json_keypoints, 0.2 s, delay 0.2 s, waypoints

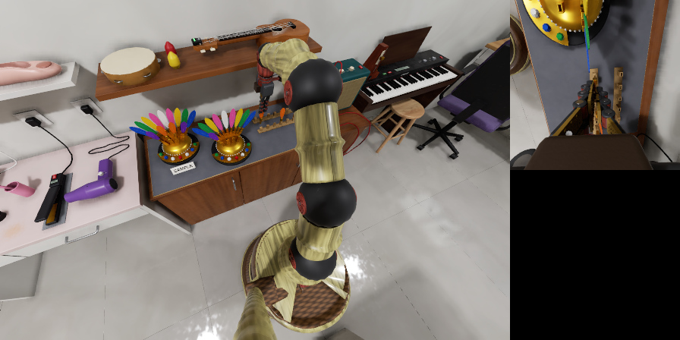R 742 -81 198, 12 0 -99, 99 10 12, 2. Base. Camera 44 170 809, 49 -15 -86, -29 -96 0
{"arm": {"points": [727.7, -81.5, 317.1, 731.2, -82.4, 196.7, 752.7, -80.2, 199.2]}, "base": [0.0, 0.0, 0.000]}

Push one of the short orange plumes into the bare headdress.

{"arm": {"points": [694.6, -55.2, 339.3, 699.4, -55.5, 219.0, 719.1, -53.5, 221.4]}, "base": [-0.6, -0.5, 0.000]}
